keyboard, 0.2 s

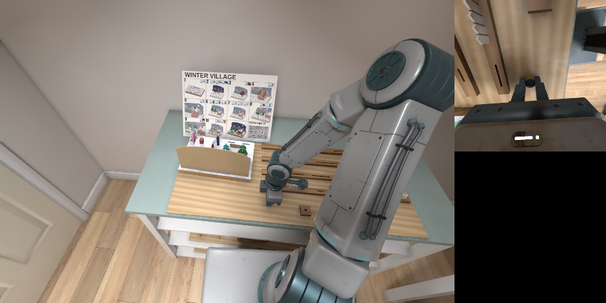R 157 718 363, -1 100 -1, -10 -1 -100, 19. Base. Camera 1543, 0 77 64, 100 0 0

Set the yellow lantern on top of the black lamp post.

> a2 r13 w9 x19
